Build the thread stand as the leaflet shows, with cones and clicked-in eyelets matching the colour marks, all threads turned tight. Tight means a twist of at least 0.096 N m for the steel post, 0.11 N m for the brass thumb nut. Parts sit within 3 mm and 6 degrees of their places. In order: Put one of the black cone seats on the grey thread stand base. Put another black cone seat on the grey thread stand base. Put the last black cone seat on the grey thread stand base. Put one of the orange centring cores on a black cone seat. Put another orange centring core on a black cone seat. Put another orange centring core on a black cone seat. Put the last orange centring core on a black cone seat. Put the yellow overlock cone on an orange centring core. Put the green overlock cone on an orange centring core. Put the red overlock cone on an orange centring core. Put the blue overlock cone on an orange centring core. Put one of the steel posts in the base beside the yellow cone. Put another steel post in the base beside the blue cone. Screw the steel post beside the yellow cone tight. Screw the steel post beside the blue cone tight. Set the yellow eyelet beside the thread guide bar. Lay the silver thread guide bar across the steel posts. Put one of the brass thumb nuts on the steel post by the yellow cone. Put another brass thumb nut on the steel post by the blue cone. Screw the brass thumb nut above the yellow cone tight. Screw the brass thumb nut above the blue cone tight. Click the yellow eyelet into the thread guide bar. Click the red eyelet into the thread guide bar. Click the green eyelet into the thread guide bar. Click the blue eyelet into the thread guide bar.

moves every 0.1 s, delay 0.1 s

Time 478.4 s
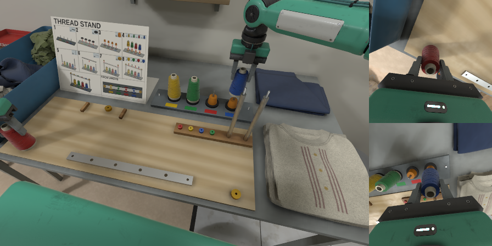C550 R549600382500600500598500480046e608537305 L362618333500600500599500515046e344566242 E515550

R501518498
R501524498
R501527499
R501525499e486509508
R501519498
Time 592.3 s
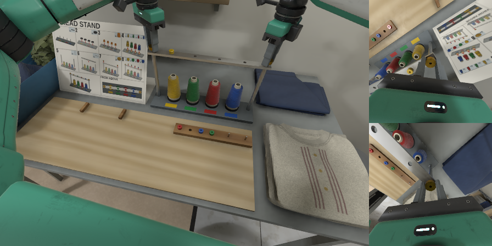C550 R565580378500600500577499564027e619535297 L471579398500600501447499585025e404542339 E515550

R501500498500557500500 L501500498500554500500
R501500498500557500500e485492507 L501500498500554500500
R501500498500557501500 L501500498499554500500
R500500498500557501500e485492507 L501500498499554500500e494504499
R500500498499557500500 L501500498499554500500
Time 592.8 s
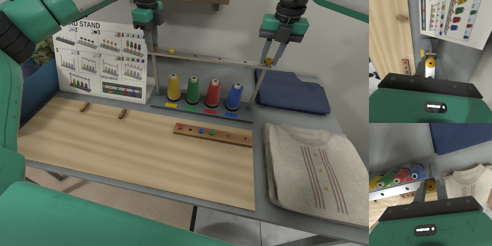C550 R565580378501600501588500452027e618531296 L471579398500600501554500584025e404543339 E515550

R500500498500557500500e484492508 L501500498499554500500
R500500498500557501500 L501500498499554500500
R500500498500557501500e484491507 L501500498499554500500
R500500499500556500500 L501500498499554501500
R500500498500557500500 L500500498500555500500
